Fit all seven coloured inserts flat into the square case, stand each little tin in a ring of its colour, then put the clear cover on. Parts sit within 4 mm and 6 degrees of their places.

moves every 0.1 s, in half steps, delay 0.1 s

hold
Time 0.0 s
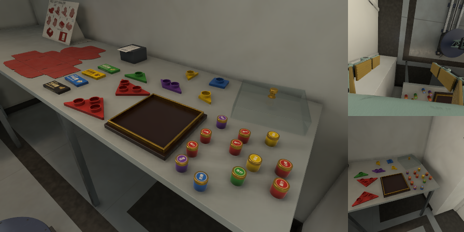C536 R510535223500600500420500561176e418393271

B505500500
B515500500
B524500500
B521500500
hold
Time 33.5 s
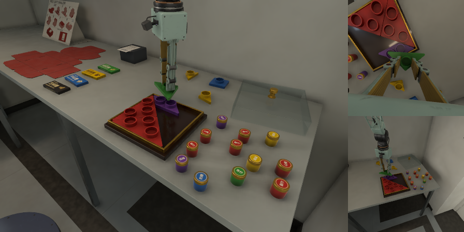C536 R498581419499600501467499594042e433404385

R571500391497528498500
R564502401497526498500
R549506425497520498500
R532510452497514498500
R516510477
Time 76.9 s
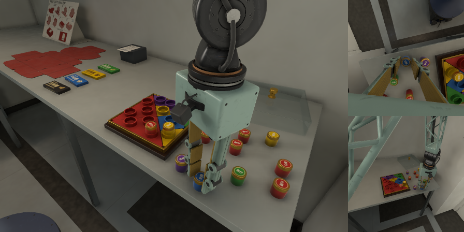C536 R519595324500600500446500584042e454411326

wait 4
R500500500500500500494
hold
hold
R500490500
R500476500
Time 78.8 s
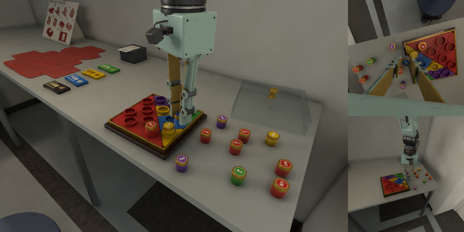C536 R505575363501600498446502584033e436395348

R469530584
R481540558
R492536529
R496520509
R498508499
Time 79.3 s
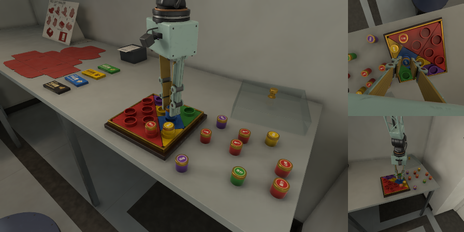C536 R500582380500600499446501584033e437399362

hold
hold
hold
R502504501
R502508501
R502514501
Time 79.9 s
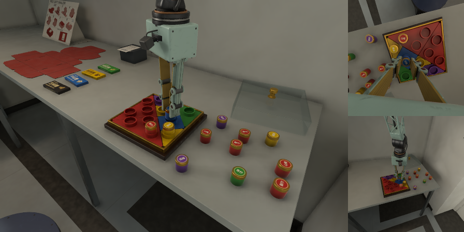C536 R500583379500600500446500584033e438399361

R500516500
R500516500
R500514500
R500510500
hold
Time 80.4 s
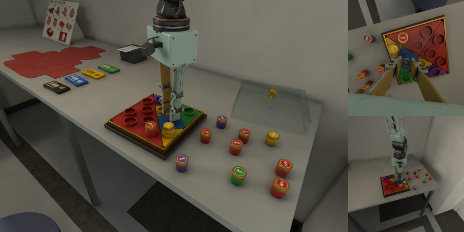C536 R500587380500600500446500584033e440402362

hold
hold
R500502500500500500510
R500502500500500500509
hold
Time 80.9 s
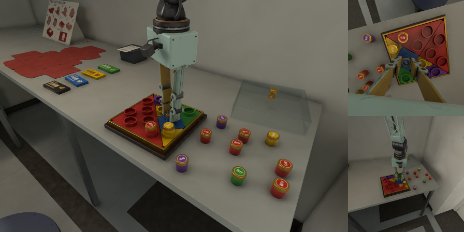C536 R500587380500600500446500584034e440402362

hold
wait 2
R500486500
R498472499
R498462499
R500464500
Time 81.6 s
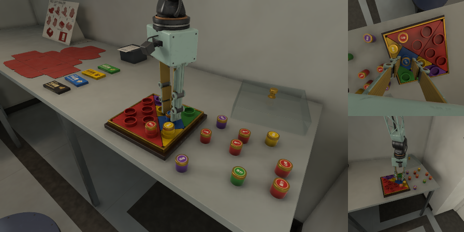C536 R500585379500600500446500584042e439400361

R505478496
R512492487
R534500460
R555500434
R574500411500500500500
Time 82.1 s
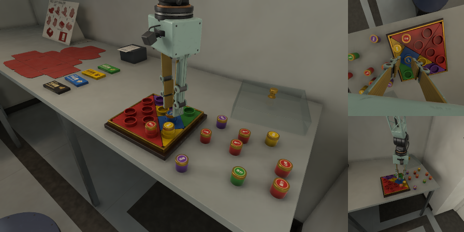C536 R503579376500600500446500584042e437398358

R583502402
R588500396
R589502394
R588506396
R583512399
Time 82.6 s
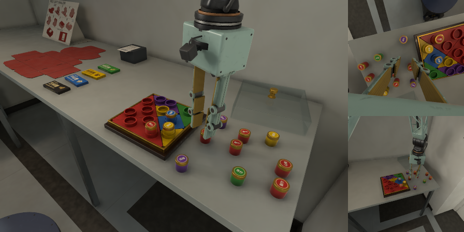C536 R524580350499600501446499584042e448406341

R573526412
R559538429
R537534455
R519520477
R507506493
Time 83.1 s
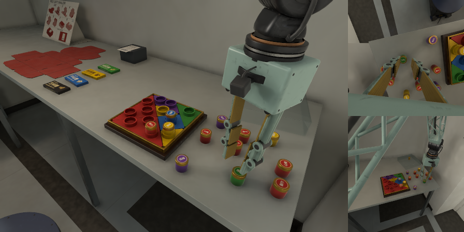C536 R541587329498600501446498584042e459418328

hold
hold
hold
hold
hold
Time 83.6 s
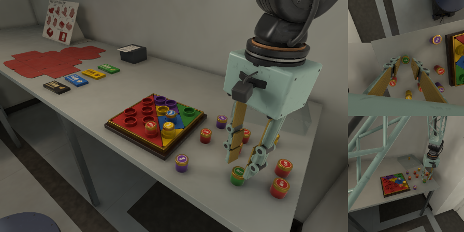C536 R542587329500600500446500584042e459418328

R502518501
R503536500
R503542500
R501528498
R500514500
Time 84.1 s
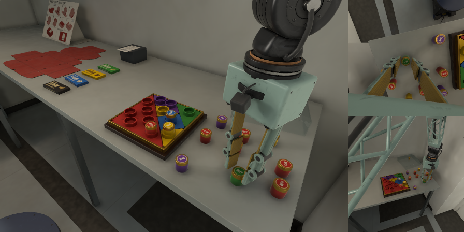C536 R542593329500600500446500584042e461422329

hold
hold
hold
R500500500500500500486
hold
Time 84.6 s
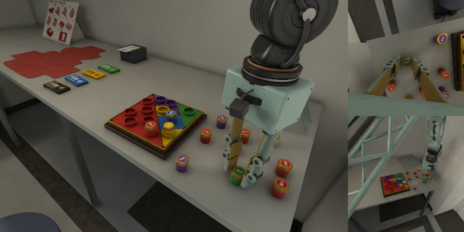C536 R542595329500600500446500584042e462423329

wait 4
R500500500500500500494
hold
hold
R495488511
R488472526
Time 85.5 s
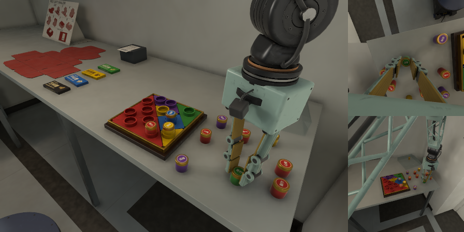C536 R542595329500600500446500584033e462423329

R474448560
R460436592
R451442615
R448464623
R446488626
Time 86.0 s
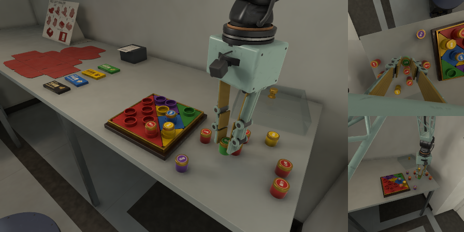C536 R535582347502600499446502584033e453411340

R444496625
R446500626
R448502620
R453506606
R464512585
